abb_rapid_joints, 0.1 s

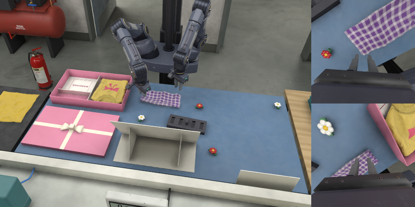R joints -4 57 20 66 -31 82 -111, 535 -80 91, -24 0 -97, -58 -80 15, 24. L joints -29 35 -20 105 -10 49 -17, 436 126 92, -4 0 -100, -60 -80 3, 26. Torso joints 486. Base. Camera 1776 214 1213, -72 -12 -69, -17 98 0
T_ROB_R: MoveAbsJ [-4.4,57.4,20.1,65.9,-31.2,81.9,-111.0], vmax, fine, tool0;
T_ROB_R: g_MoveTo 24.0;
T_ROB_L: MoveAbsJ [-29.2,35.0,-19.7,104.8,-10.4,48.7,-16.9], vmax, fine, tool0;
T_ROB_L: g_MoveTo 26.2;
Set_torso [486.4];
Set_base [0.0,0.0,0.0];

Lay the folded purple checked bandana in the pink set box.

T_ROB_R: MoveAbsJ [-4.3,57.8,22.3,67.1,-32.4,81.4,-118.2], vmax, fine, tool0;
T_ROB_L: MoveAbsJ [-35.8,33.9,-24.4,110.0,-8.6,44.2,-6.0], vmax, fine, tool0;
Set_torso [487.3];
Set_base [0.0,-0.2,0.0];
